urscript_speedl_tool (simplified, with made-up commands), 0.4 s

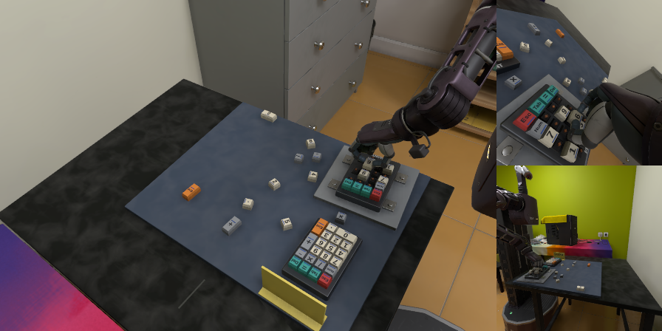R 215 598 559, 0 100 0, -85 0 52, 7, tips 15 24 91, 15 50 92, 6 37 58, -8 35 51, -18 34 46. Base. Camera 665, -5 72 69, 100 6 0

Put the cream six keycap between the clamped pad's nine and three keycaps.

speedl(in_tool([-0.001, 0.004, 0.027, 0.00, 0.00, 0.01]), a=5)
rq_move(240)
set_thumb([0.002, -0.003, 0.000])
set_index([0.002, 0.003, 0.001])
set_middle([0.000, 0.000, 0.000])
set_ring([0.000, 0.000, 0.000])
set_little([0.000, -0.003, 0.002])
set_base([0.000, 0.000, 0.000])
